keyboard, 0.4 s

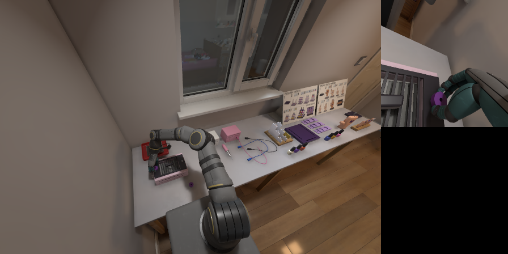R -216 728 385, 1 100 1, -35 1 -94, 20, tips 13 22 104, 20 55 105, 6 55 105. Base. Camera 820, 0 70 72, 100 0 0

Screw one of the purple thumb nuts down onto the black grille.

> d1 e48 x15
